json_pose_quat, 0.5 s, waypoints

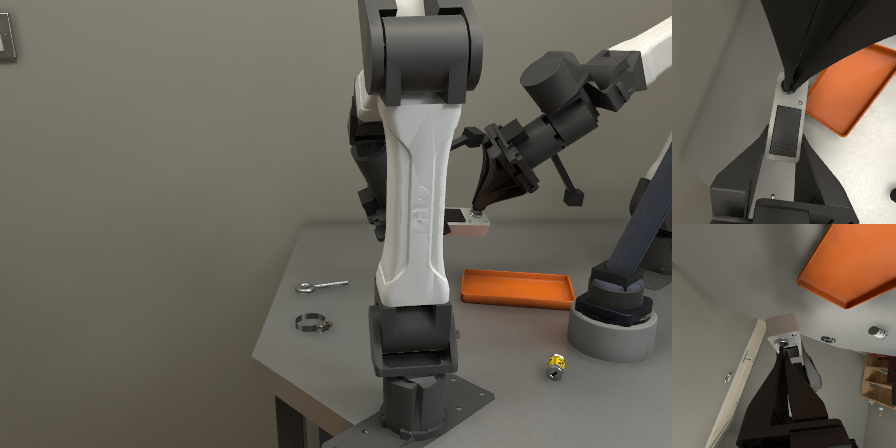R 234 -39 131, 64 49 -59, -77 44 -46, 4. L 268 10 107, 13 -59 -79, -77 44 -46, 37. Camera -308 710 392, 73 -62 -31, -65 -76 -3
{"right": {"position": [0.234, -0.039, 0.131], "rotation": [0.453, -0.528, 0.719, 0.011], "gripper": 0.004}, "left": {"position": [0.268, 0.010, 0.107], "rotation": [0.081, 0.428, -0.845, 0.311], "gripper": 0.037}}

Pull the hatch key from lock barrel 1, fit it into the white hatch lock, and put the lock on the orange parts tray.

{"right": {"position": [0.233, -0.040, 0.131], "rotation": [0.452, -0.529, 0.719, 0.011], "gripper": 0.030}, "left": {"position": [0.268, 0.010, 0.108], "rotation": [0.082, 0.428, -0.845, 0.311], "gripper": 0.027}}
